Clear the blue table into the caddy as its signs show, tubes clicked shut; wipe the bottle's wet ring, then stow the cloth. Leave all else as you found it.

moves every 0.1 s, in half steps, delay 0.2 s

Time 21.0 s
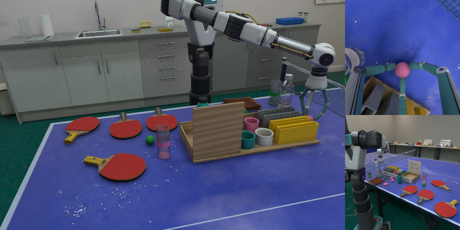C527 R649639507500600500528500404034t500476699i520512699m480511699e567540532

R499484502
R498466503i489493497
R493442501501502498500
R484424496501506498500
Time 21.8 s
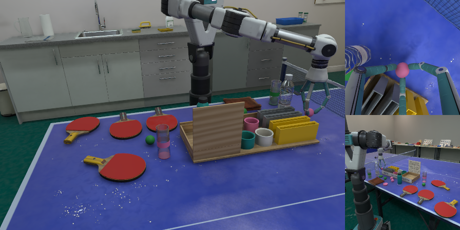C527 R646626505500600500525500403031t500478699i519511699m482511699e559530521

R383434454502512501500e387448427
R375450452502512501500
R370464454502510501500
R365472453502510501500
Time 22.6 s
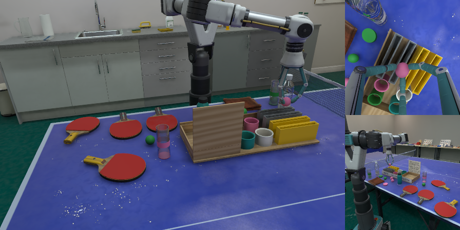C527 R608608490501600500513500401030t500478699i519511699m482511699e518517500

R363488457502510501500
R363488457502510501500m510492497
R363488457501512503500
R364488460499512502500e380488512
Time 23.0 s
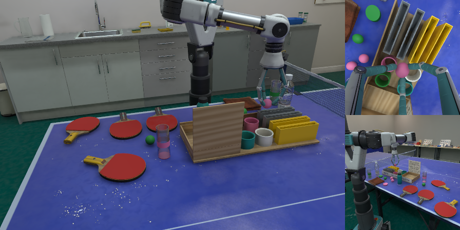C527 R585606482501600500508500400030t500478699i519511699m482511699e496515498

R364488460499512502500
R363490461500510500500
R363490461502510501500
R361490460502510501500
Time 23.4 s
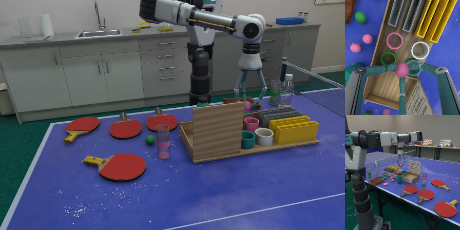C527 R562605475501600499501499400030t500478699i519511699m482510699e476514501

R363488461501512503500
R362488463499512502500
R362488463499512502500i491492497m511493496
R361488465500512500500e412496546
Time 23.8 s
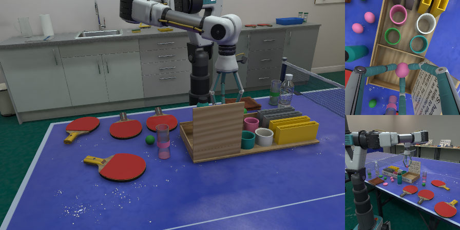C527 R542604469501600500496500400030t500478699i519511699m482510699e462514505

R361490465500512500500
R361490465499512502500
R361492465499512502500
R365494467499512502500
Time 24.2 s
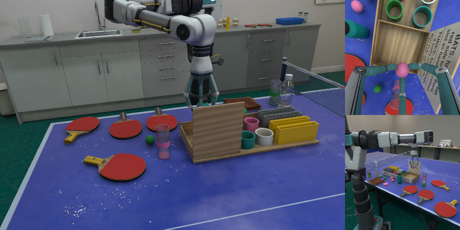C527 R516602461501600500488500401030t500478699i519510699m482510699e444514515

R377498469500512500500
R393502474500512500500i489494497
R420506482499510502500
R447508488499508502500
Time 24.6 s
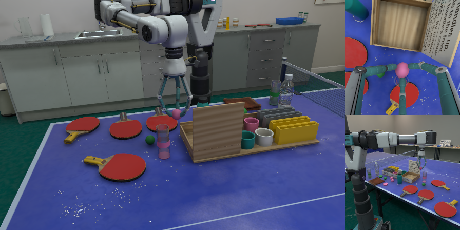C527 R497602456501600500482500402030t500478699i519510699m482510699e436515521

R472506496499506502500
hold
hold
hold
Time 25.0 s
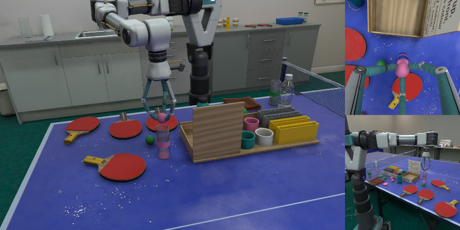C527 R486603453500600500477500403030t500478699i519511699m482510699e433516524

hold
hold
hold
R502496504
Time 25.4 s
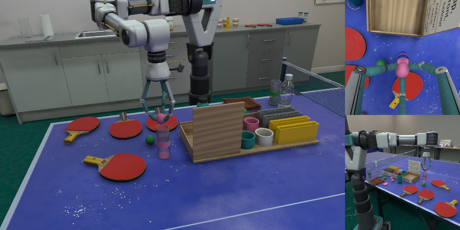C527 R485603453500600500476500403030t500478699i519511699m482510699e433516524

hold
R502496504
hold
hold
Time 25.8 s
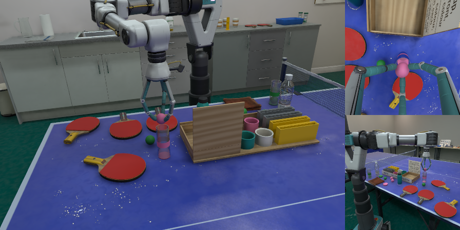C527 R485603453500600500476500403030t500478699i519511699m482510699e433516524

R502510501i490492496m510492496
R503524499
R501534498
R500534500t500507498i492495497m507495497
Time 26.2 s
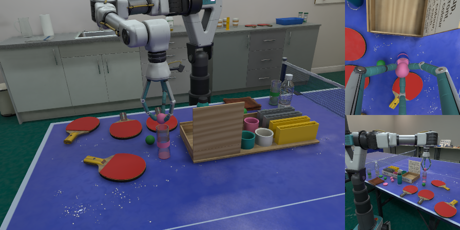C527 R486604453500600500476500403030t500478699i519510699m482510699e433516524

R501524503t500502499i497498499m503498499
R501514503t500499500i501500500m500501500
Rt500499500i501501500m499501500
Rt500499500i502501500m498501500
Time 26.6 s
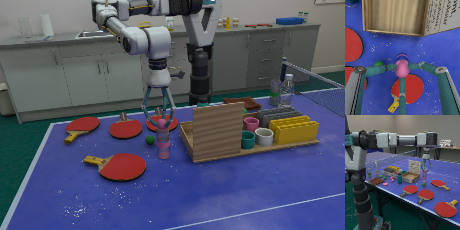C527 R486609452500600500476500403031t500477699i519510699m482510698e434517523

Rt500498500i502501500m498501500
Rt500495500i504502500m495502500
Ri504503500m495503500
hold
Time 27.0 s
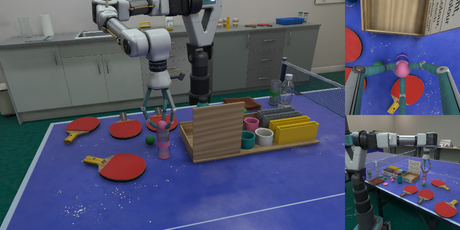C527 R486610452500600500476500403036t500475699i522512699m480512699e434517523

Rt500499501m498501501
hold
R502492504i500500501
R502480504e501498503
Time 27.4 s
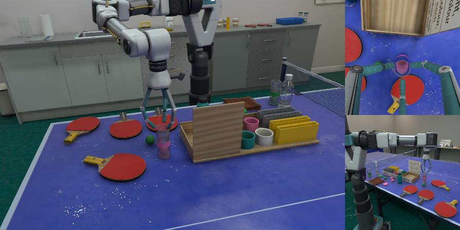C527 R486610452500600500476500403046t500470699i526515699m475515699e434517523

R502460504e501492503
R500444504e500484504
R500434504e499474506
R500432504e500470504
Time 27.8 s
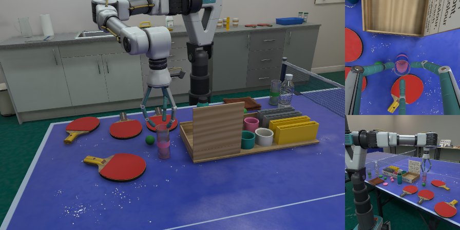C527 R486608452500600500476500403047t500470700i526515700m474515700e434517523

R501440503e502470505
R501456503e503478502
Re504496500
hold
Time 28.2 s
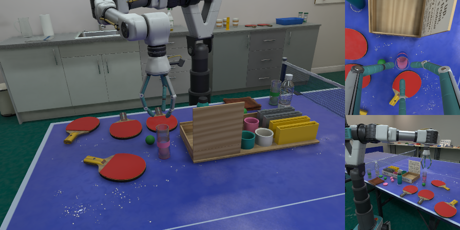C527 R486597452500600500476500403047t500470700i526515700m474515700e433512524

hold
R501494503
hold
hold
